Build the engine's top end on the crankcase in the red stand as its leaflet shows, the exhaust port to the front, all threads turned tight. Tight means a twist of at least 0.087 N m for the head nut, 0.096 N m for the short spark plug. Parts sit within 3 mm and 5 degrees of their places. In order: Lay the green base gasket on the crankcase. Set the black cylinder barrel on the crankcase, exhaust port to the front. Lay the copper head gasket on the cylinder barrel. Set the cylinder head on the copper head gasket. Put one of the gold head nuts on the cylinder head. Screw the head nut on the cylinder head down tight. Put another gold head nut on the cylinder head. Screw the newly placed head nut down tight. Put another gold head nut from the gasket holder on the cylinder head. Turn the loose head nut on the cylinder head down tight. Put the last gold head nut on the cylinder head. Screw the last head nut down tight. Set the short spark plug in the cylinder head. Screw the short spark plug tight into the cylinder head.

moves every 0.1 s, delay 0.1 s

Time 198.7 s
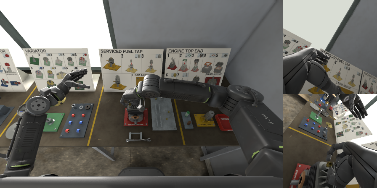C553 R486623325500600500409500542003t507528590i524550592m505536560r492533554l482533548e581580301 L436595343590522538535517408081t513510603i518411604m503411605r489410602l476412586e404614234 E500553

Rt506509498i495491497
Rt507509498i495491497
Rt507505498i496493497
hold
hold
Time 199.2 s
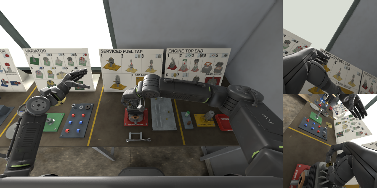C553 R486623325500600500409500542000t509532590i522546593m505536560r492533554l482533548e581580301 L436595343590522538535517408081t513510603i518411604m503411605r489410602l476412586e404614234 E500553

Rt506506496i496493495
Rt507507496
Ri496493495
hold
Rt504508496
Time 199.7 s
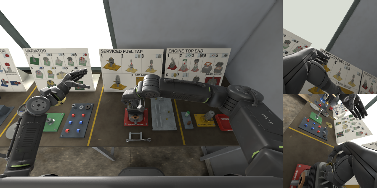C553 R486623325500600500409500542000t514530590i516548593m505536560r492533554l482533548e581580301 L436595343590522538535517408081t513510603i518411604m503411605r489410602l476412586e404614234 E500553

Rt504508496i500492496
Rt501497499i499502499
Rt501496499i499504499
Rt500496500i500504500
Rt496498500i503502500
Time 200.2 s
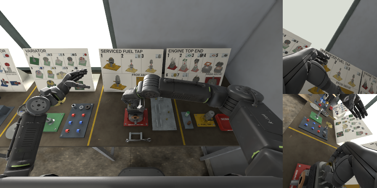C553 R486623325500600500409500542005t516527590i515552592m505536560r492533554l482533548e581580301 L436595343590522538535517408081t513510603i518411604m503411605r489410602l476412586e404614234 E500553

Rt492500500i507499500
Rt491502500i509497500
Rt494503500i506496500
Rt499506500i501494499
Rt504508498i496492497
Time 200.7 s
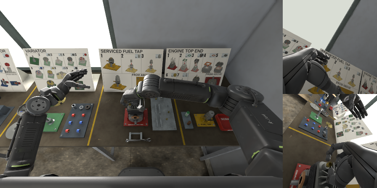C553 R486623325500600500409500542000t506530590i524548592m505536560r492533554l482533548e581580301 L436595343590522538535517408081t513510603i518411604m503411605r489410602l476412586e404614234 E500553

Rt506509497i494491496
Rt507506498
hold
Ri498493496
Rt506506496i498493496
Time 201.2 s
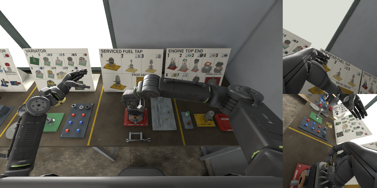C553 R486623325500600500409500542000t510531591i520547593m505536560r492533554l482533548e581580301 L436595343590522538535517408081t513510603i518411604m503411605r489410602l476412586e404614234 E500553

Rt506507496i497493496
Ri496493495
Rt505508495
Rt505508495i499492495
hold
